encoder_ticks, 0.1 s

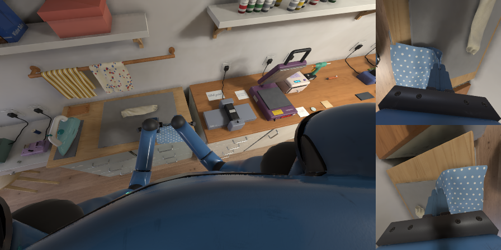R joints -27 4 100 -16 -80 -57, 524 -52 960, 48 -5 -88, -87 9 -48, 3. L joints -18 2 102 -6 -76 -78, 539 93 960, 48 -5 -88, 87 -9 48, 4. Torso joints 811. Base. Camera 93 -15 1718, 47 -11 -88, -23 -97 0
1735,2095,3182,1870,1142,1398,3,1847,2076,3205,1981,1184,1159,4,811,0,0,2048

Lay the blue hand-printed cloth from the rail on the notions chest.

1685,2028,3218,1787,1220,1483,0,1836,1997,3251,1961,1299,1166,1,811,0,0,2048
